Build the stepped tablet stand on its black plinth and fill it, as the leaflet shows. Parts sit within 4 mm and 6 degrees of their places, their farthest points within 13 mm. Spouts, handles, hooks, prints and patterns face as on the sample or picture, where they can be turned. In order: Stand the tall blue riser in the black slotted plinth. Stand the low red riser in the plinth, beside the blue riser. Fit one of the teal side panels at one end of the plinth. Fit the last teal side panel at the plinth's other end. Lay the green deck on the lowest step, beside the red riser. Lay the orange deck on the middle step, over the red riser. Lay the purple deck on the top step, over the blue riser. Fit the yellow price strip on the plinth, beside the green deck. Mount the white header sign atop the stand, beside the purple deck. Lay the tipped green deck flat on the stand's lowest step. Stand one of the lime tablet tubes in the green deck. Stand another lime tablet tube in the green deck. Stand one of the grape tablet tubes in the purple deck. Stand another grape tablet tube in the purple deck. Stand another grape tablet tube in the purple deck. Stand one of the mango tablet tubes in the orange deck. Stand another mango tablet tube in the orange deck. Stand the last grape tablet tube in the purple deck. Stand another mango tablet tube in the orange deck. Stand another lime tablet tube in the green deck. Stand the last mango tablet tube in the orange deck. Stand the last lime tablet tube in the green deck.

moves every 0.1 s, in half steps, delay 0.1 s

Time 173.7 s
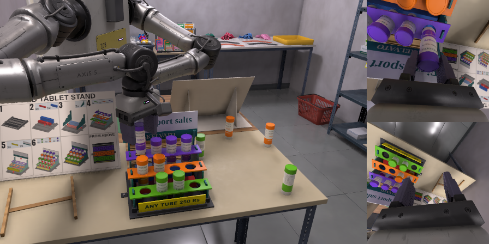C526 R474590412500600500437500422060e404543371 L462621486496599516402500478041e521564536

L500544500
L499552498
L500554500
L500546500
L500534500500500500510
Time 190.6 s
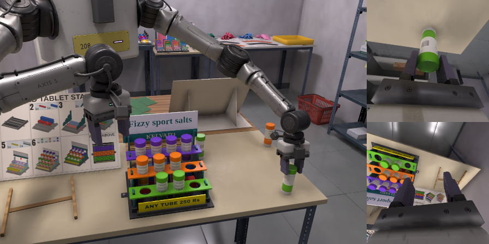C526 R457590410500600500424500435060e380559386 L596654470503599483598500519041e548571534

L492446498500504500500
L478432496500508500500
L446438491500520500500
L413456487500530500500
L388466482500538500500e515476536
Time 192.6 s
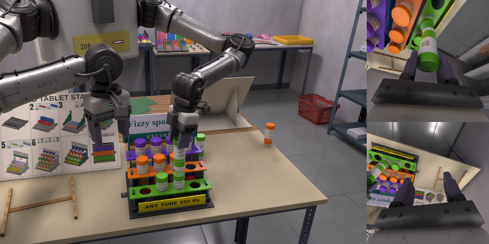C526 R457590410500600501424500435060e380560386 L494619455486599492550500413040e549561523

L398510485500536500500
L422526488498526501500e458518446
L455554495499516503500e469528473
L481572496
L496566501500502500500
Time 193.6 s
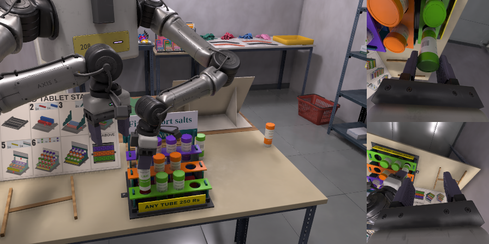C526 R457590410500600500424500435060e380560386 L469635451483599496522500402040e535572507

hold
L501510502
L501522502
L500536500
L500546500
L500554500
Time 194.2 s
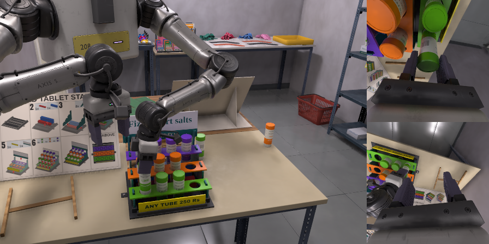C526 R457590410500600501424500435060e380560386 L469641451483599496522500402040e534574508

L500554500
L500546500
L500534500500500500510
L500518500500500500506
hold
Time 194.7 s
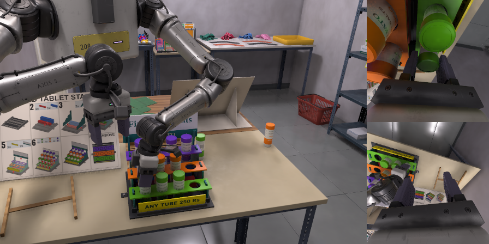C526 R457590410500600501424500435060e380560386 L469652451483598496522500402041e530580509

hold
hold
hold
L500498500
L500484500
L500466500
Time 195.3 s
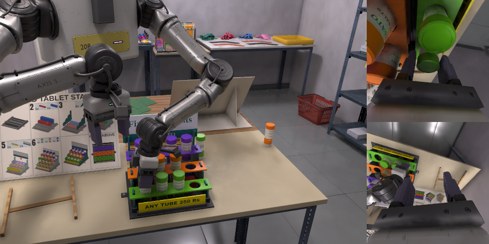C526 R457590410500600501424500435060e380560386 L469653451483599496522500402046e530580509

L502438499
L504418502500500500513e527454494
L519422514
L539438532500498500500
L563460553500496500500
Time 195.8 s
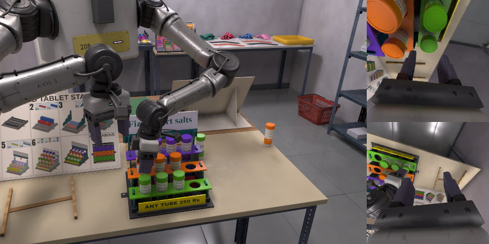C526 R457590410500600500424500435060e380560386 L471637452484599496522499402046e536572509

L585474568500494500500
L597482577503494501500
L599482580503494501500
L599488580500494500500
L599494580500494500500e537460618
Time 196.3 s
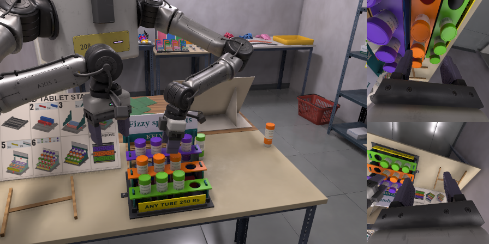C526 R457590410500600501424500435060e380560386 L492629470484599495527500404059e551563532

L599500580502494499500e528458614
L600500579500494500500
L600502582500494500500
L600504582502494499500
L599510580502494499500
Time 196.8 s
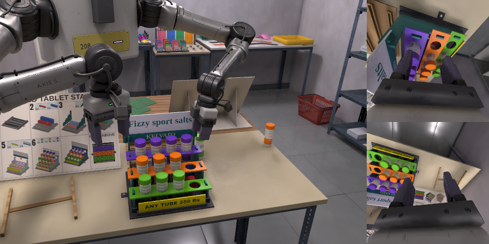C526 R457590410500600501424500435060e380559386 L518628491484598494532499405059e557553564

L599516577500494500500
L598520578500494500500
L598520578500494500500e485474566
L598520578500494500500
L599520577502492499500
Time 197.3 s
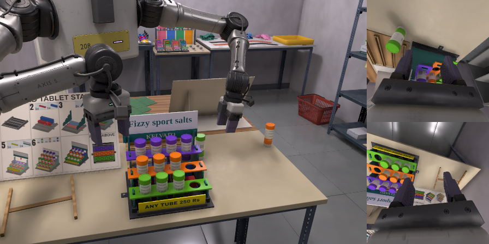C526 R457590410500600501424500435060e380559386 L545632512484598493537500407059e554547587

L599522580502492499500
L598520578500494500500
L598520578500494500500
L599520580502494499500
L599520580501494497500
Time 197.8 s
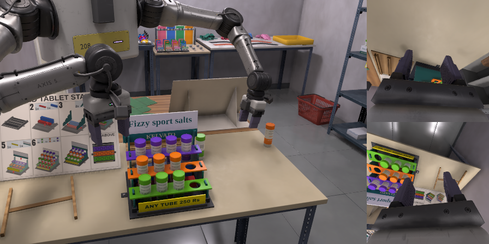C526 R457590410500600501424500435060e380559386 L571638533484598493543500410059e550544597

L598520578499494498500e501504497
L591518573500494500500e504512488
L583516564e507516478
L560514549502498499500
L536508528502498499500
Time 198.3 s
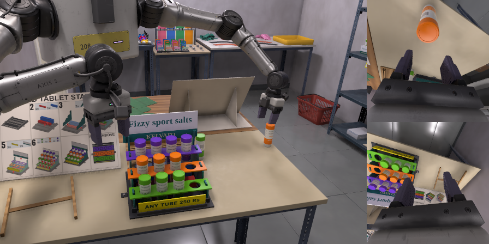C526 R457590410500600500424500435060e380559386 L595642554485598492548500412059e550547595

L516504513
hold
hold
hold
L499510498499498498493
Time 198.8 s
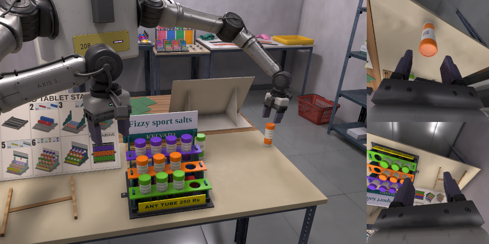C526 R457590410500600501424500435060e380559386 L600644558485599492548500412059e551548593

L497520499
L497536499500498500500
L500546500
L500542500
L500528500500500500482
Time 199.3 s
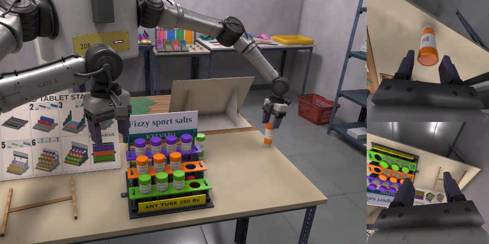C526 R457590410500600500424500435060e380559386 L600652558485599492550500413052e551553590

L500514500
hold
hold
L500498500
L500486500499500498494
L499468498
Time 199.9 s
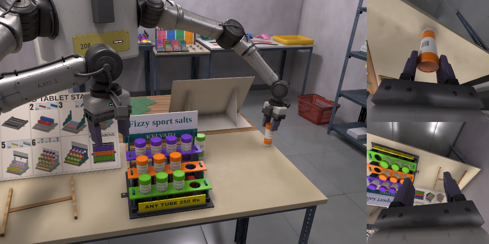C526 R457590410500600500424500435060e380559386 L600654558485599492550500413040e551555589

L494446495
L483434485501502502500
L458440463501504502500
L433456442498506501500e497464524
L416466427498508501500
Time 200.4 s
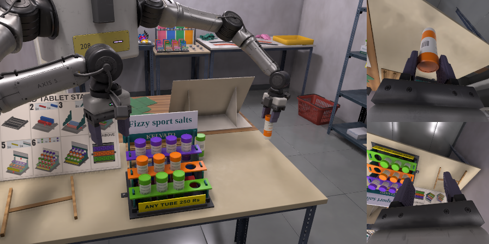C526 R457590410500600501424500435060e380559386 L596641554486599492548500413040e550547596

L410468421500508500500
L407468421500508500500
L406468419498508501500
L406468419499510503500
L407468418501510502500
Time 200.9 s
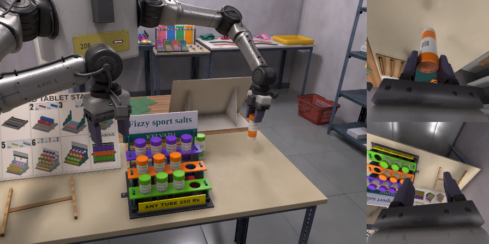C526 R457590410500600501424500435060e380559386 L572633534486599493542499409040e549542599

L407468418500508500500e517502464
L406468419498508501500e520500455
L407466421498508501500
L407466421500510500500
L406468419500510500500
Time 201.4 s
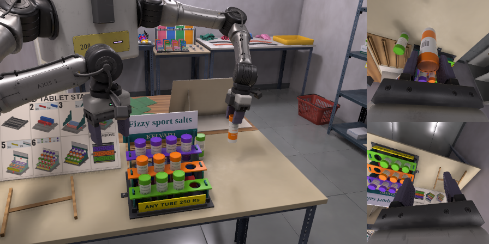C526 R457590410500600500424500435060e380560386 L547624512485599494535499406040e554543589

L407470418501508502500
L408474420499508503500
L407480421498508501500e512514397
L408492423500508500500
L416506427500508500500
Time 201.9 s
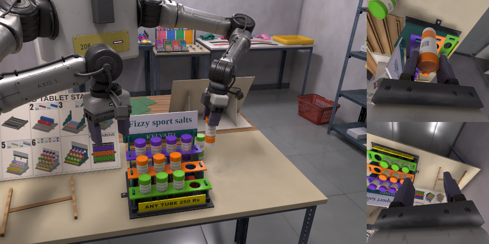C526 R457590410500600500424500435060e380560386 L522617491484599495527500404040e558547566

L434528443500506500500
L455546463500504500500
L476548480
L490538492
L499520498
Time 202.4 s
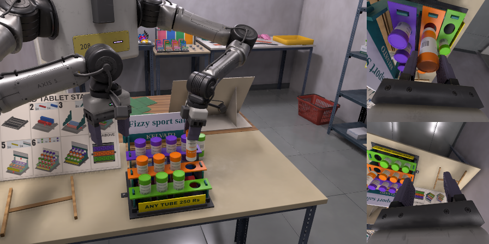C526 R457590410500600500424500435060e380560386 L507625478484599497522500402040e556556546

hold
hold
L500498500500502500500
hold
hold
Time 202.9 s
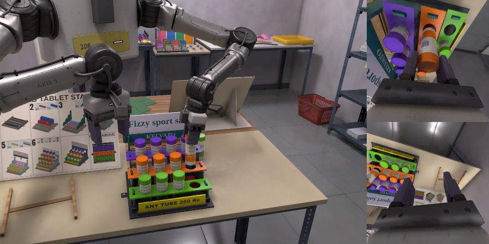C526 R457590410500600500424500435060e380560386 L507627477484599496522500402040e556557545

L502510499
L502524499
L501538502
L501546502
L500552500
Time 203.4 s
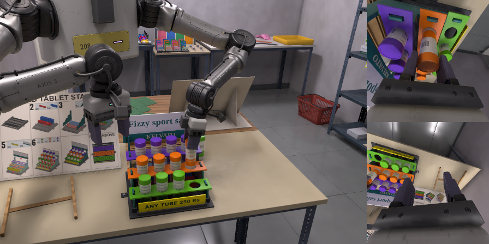C526 R457590410500600500424500435060e380560386 L507633478484599497521500402040e555560545

L502554499e490524492
L502546499e493518493
L500534500498500501510e494514495
L500518500498500501506
hold
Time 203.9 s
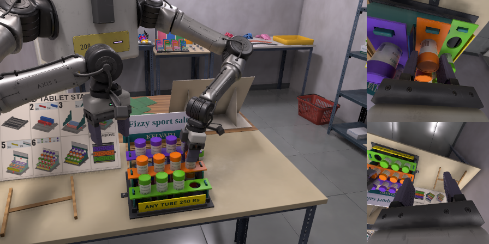C526 R457590410500600500424500435060e380560386 L507645477483599496521500402041e553565543

hold
hold
hold
L500496500
L500482500
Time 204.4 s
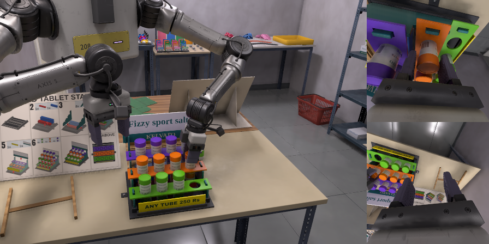C526 R457590410500600501424500435060e380560386 L507645477483599496521500402046e552566543

L500464500
L503438501
L508420504500498500513
L527426515500492500500
L550448531502486499500
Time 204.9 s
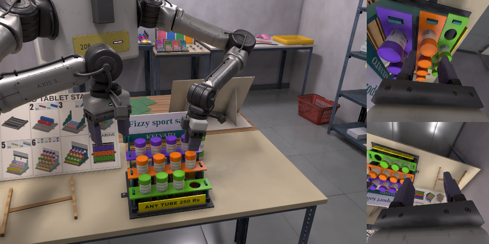C526 R457590410500600500424500435060e380560386 L508631478484599495523499403046e555560546

L575474556502476499500
L585492578500468500500
L576500600500462500500e497468626
L554502614500458500500
L519502620500458500500
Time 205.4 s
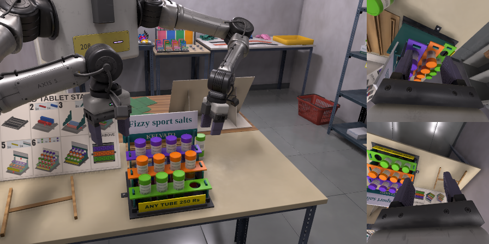C526 R457590410500600501424500435060e380560386 L527626497486599492548499412059e557551570

L489504622501462502500
L469514604501470502500
L466532577500476500500
L469560553500484500500
L474580537500490500500
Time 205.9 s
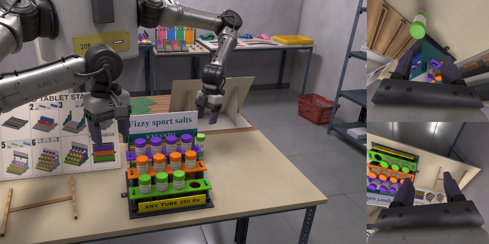C526 R457590410500600501424500435060e380560386 L523631523488599487571499430059e549546597

L483572524500494500500
L489548515500496500500
L496522508
hold
hold
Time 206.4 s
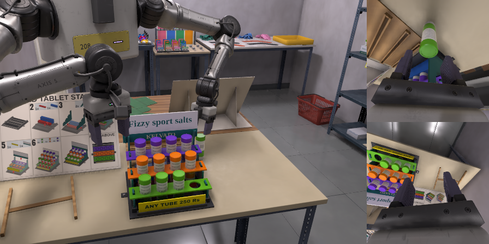C526 R457590410500600500424500435060e380560386 L519644528489599487574500433059e548552597

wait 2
L500518500500500500493
L499538498
L499548498e505522475
L500544500
L502526499
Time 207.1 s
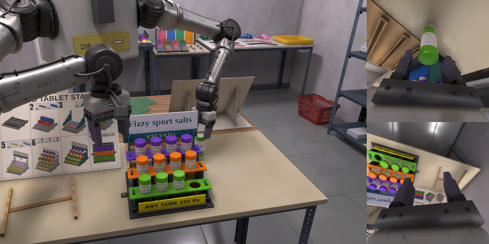C526 R457590410500600500424500435060e380559386 L519651528489599487574500433059e548555595

L498510501500500500483
L500500500
hold
hold
L500496500
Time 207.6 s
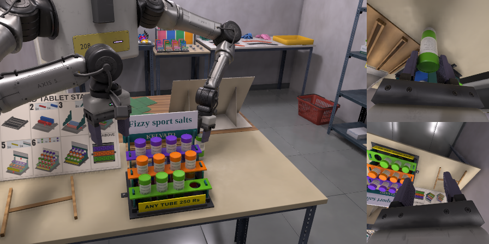C526 R457590410500600501424500435060e380559386 L519654528489599487574500433040e549557593

L500482500500500500494
L502466499
L509448492500494500500
L518436480500486500500
L538438452500466500500
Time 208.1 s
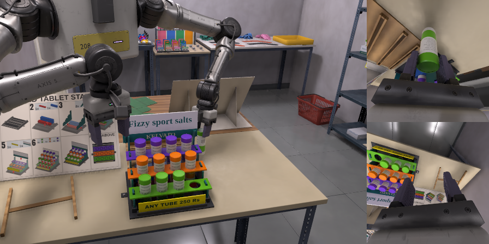C526 R457590410500600501424500435060e380559386 L520646527489599487576500435040e548554595

L557450427501446502500
L560456408500434500500
L554456405500428500500e521506442
L539454405500426500500
L529454408499426498500
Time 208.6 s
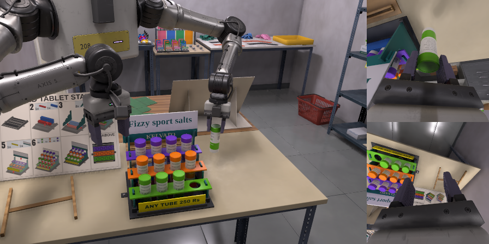C526 R457590410500600500424500435060e380559386 L534633507497599484599500484040e552552588

L512460412499428498500
L497468415500428500500
L484480416500428500500
L472488417500426500500e500532405
L456494419500426500500e493536398
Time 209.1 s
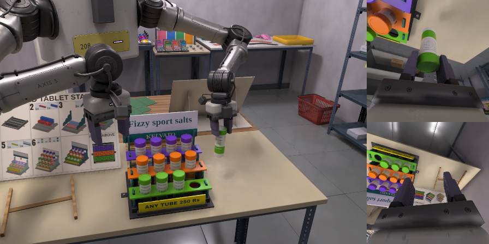C526 R457590410500600500424500435060e380560386 L534624483508599486588500548040e555558568

L443496420497426499500e485542396
L432500426497430499500e473548397
L426508434500436500500e466548402
L435526448500448500500
L450546466500464500500
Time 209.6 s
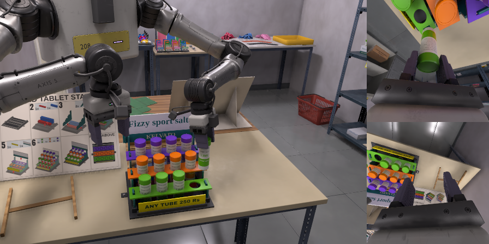C526 R457590410500600500424500435060e380559386 L518625464515599493543500590040e550569541

L471548483498480501500
L487540492498492501500
L496522498
L500506500500500500500
hold
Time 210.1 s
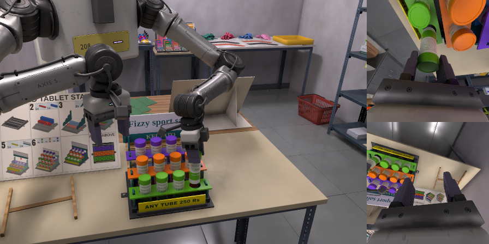C526 R457590410500600500424500435060e380560386 L512635460516599495530500595040e544578534

hold
hold
hold
L502512499502498499500
L502528499
L500540500
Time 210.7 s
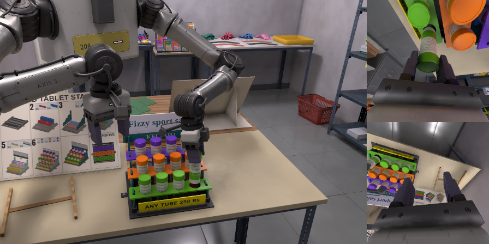C526 R457590410500600501424500435060e380560386 L513635460516599495530500595040e544578534

L501546502
L500552500e489516498
L500554500e488516496
L500546500e486516497
L500534500500500500510e490512500
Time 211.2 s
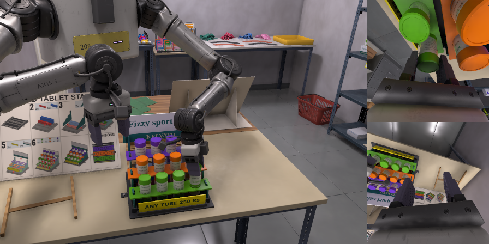C526 R457590410500600500424500435060e380560386 L513648460516599496530499596040e541583533

L500518500500500500506
hold
hold
hold
hold
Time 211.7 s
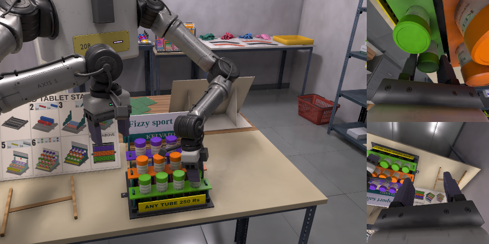C526 R457590410500600500424500435060e380560386 L513653460516599496529499596046e539584533

L500498500
L500484500
L500462500
L500428500
L500398500500500500540
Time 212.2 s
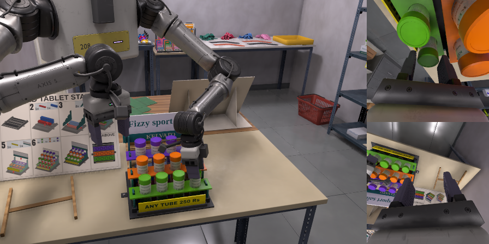C526 R457590410500600501424500435060e380560386 L512648460516599496530499596046e540583533

L502376499500500500540e533446495
L502370499500500500540e532442490
L502374499500500500540e526444489
L500386500502500499540
L500414500502500499533
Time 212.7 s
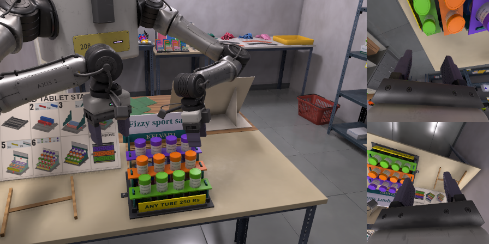C526 R457590410500600501424500435060e380560386 L513616460517598495530500595066e548571532

L500446500
L500476500
hold
L500500500
hold
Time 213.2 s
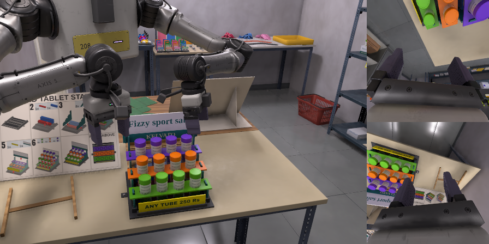C526 R457590410500600501424500435060e380559386 L513606460517598496530499595094e550565531

hold
hold
hold
hold
hold
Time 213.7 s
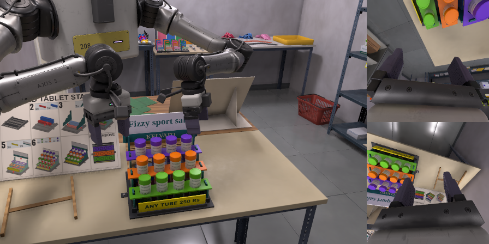C526 R457590410500600500424500435060e380559386 L513606460517598496530499595094e550565531

done
